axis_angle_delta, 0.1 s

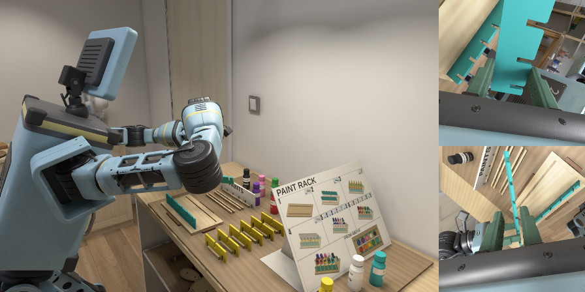R 494 -177 290, 32 33 -89, -62 -63 -46, 24. L 460 -25 174, -62 -51 -59, -45 -38 81, 49. Base. Camera -34 -1067 651, 52 80 -30, 84 -55 -1

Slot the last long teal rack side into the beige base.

right position: 0.0 0.0 0.0
left position: -0.1 -0.3 1.2; rotation: -0.58 0.57 0.58 6.9; gripper: 3.9
base: 0.0 0.0 0.0
